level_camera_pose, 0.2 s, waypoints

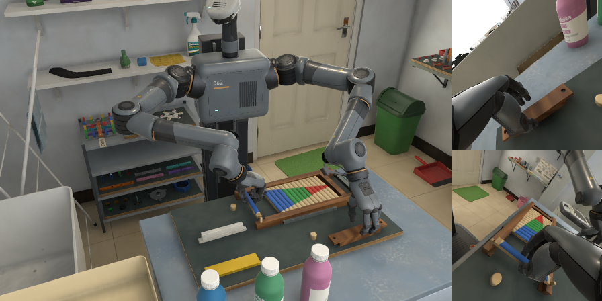R 61 796 1009, -4 100 7, 92 1 39, 12, tips 17 32 123, 25 61 124, 6 61 124, -13 42 57. L 383 801 881, 0 100 0, -38 0 92, 40, tips 16 -19 123, 26 -75 124, 6 -75 125, -13 -41 66. Base. Camera 1748, -1 52 86, 100 2 0
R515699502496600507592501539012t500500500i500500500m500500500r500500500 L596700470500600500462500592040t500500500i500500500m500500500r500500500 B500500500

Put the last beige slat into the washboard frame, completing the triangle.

R515701502496600507592501539000t501505498i500497499m500497499 Li500499500
